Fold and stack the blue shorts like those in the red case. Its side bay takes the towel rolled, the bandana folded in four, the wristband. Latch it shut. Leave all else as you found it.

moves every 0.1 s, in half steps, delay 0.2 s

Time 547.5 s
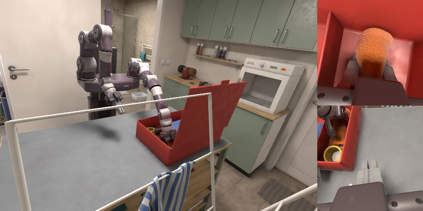C521 R459606470559566453437500422004e420500501 L541647441532587462422501438037e494564518

L499498503498502501500
hold
L500496500500500500509
L498494501500500500500
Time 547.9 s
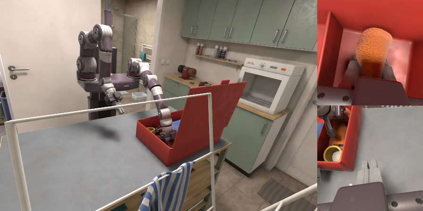C521 R459606470559566453437500422004e420500501 L541647441531586461421500438034e494564518

L496494502500500500522
L497492504
L497492504498500501533
hold
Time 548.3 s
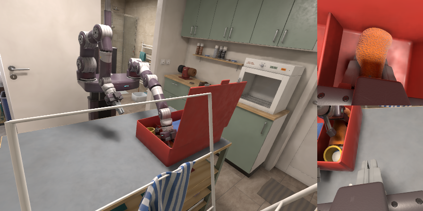C521 R459606470559566453437500422004e420500501 L541646441531587461421501438034e494563518

L497494504500500500522
L496494504
L496490502
L496480504501500502500
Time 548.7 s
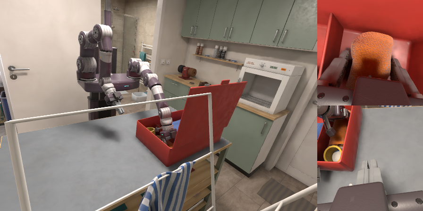C521 R459606470559566453437500422004e420500501 L541645441531586460421500438080e495561518

L495470507503500501505
L493464508503500501500
L492462511504500503500
L490460512504500504500
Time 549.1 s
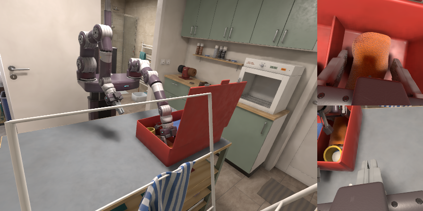C521 R459606470559566453437500422004e420500501 L540641442531587461421500438085e494557518

L489462514504500504500
L485462519504500504500
L482460522507500505503
L479462526507500505500
